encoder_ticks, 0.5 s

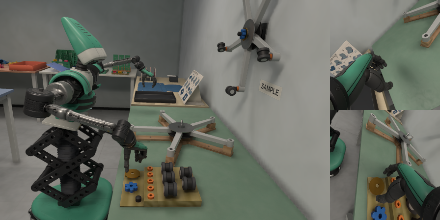R joints 65 100 -66 89 134 -69 -82, 409 -501 64, 0 0 -100, 49 87 0, 72, tips 15 3 125, 24 90 126, 6 91 125, -10 40 66, -22 39 60. L joints 94 97 -64 117 89 -68 16, 474 405 207, 0 0 -100, -100 9 0, 53, tips 15 -13 125, 21 -80 126, 4 -80 125, -13 -80 121, -28 -82 109. Torso joints 171. Base. Camera 451 -1355 590, 9 95 -31, 100 -7 6
2791,3187,1302,3062,3573,1265,1115,72,15,3,125,24,90,126,6,91,125,-10,40,66,-22,39,60,3112,3155,1318,3375,3058,1269,2233,53,15,-13,125,21,-80,126,4,-80,125,-13,-80,121,-28,-82,109,171,0,0,2048

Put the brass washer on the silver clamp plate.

2768,3172,1262,3055,3589,1319,1071,72,15,4,125,24,90,126,6,90,125,-10,40,66,-21,39,60,3112,3154,1318,3375,3058,1269,2233,53,15,-13,125,21,-81,126,4,-81,125,-13,-80,121,-28,-83,109,171,0,0,2048
